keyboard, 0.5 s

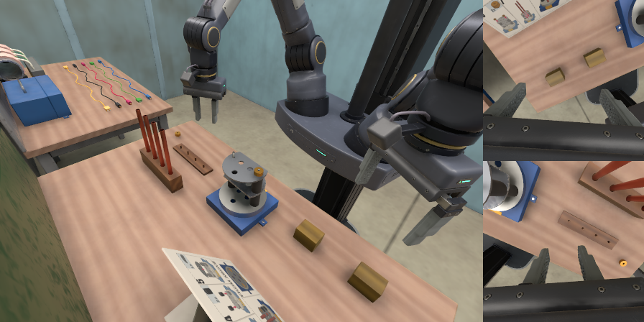R -89 342 612, 0 100 0, -97 0 24, 42. L 244 270 233, -1 100 0, -19 0 98, 110. Base. Camera 552, 3 64 77, 100 -5 0

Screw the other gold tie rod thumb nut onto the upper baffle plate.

R> a71 f21 w91 q16
